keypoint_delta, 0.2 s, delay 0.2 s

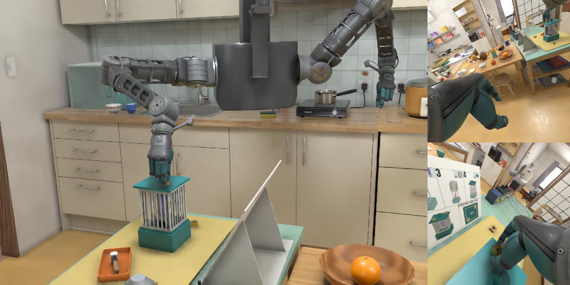R -157 415 1263, 0 100 1, -12 1 -99, 14, tips 15 26 124, 16 66 125, 6 43 74, -10 40 66. L 707 313 1917, -17 98 1, 9 0 100, 23, tips 15 -20 124, 15 -73 125, 7 -43 74, -10 -40 66. Base. Camera 644, -1 23 97, 100 3 0

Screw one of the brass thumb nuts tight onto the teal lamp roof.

R499501501513500492491500509t500502500i500496500m500500500r500500500 L500500500500500504500500495t500500500i500500499m500500500r499500500
